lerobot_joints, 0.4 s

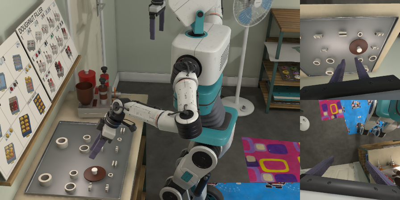R joints -13 130 25 109 -51 84 -150, 381 -336 297, 0 0 -100, 0 100 0, 128. L joints 99 115 -111 133 57 -62 49, 341 502 88, 45 19 -87, -40 92 -1, 38. Torso joints 354. Base. Camera -351 1618 1128, 31 -79 -52, -93 -37 1
{"right_j1.pos": -13.2, "right_j2.pos": 130.0, "right_j3.pos": 24.5, "right_j4.pos": 108.8, "right_j5.pos": -50.9, "right_j6.pos": 84.0, "right_j7.pos": -149.8, "right_grip.pos": 100, "left_j1.pos": 99.1, "left_j2.pos": 115.3, "left_j3.pos": -111.3, "left_j4.pos": 132.5, "left_j5.pos": 56.6, "left_j6.pos": -62.0, "left_j7.pos": 48.9, "left_grip.pos": 30, "t1.pos": 354.2, "forward.pos": 0.0, "left.pos": 0.0, "turn_left.pos": 0.0}

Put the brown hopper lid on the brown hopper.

{"right_j1.pos": -13.1, "right_j2.pos": 130.1, "right_j3.pos": 24.6, "right_j4.pos": 108.7, "right_j5.pos": -50.9, "right_j6.pos": 84.0, "right_j7.pos": -149.8, "right_grip.pos": 100, "left_j1.pos": 97.2, "left_j2.pos": 121.0, "left_j3.pos": -114.5, "left_j4.pos": 127.4, "left_j5.pos": 56.3, "left_j6.pos": -53.5, "left_j7.pos": 41.1, "left_grip.pos": 30, "t1.pos": 353.7, "forward.pos": 0.0, "left.pos": 0.0, "turn_left.pos": 0.0}
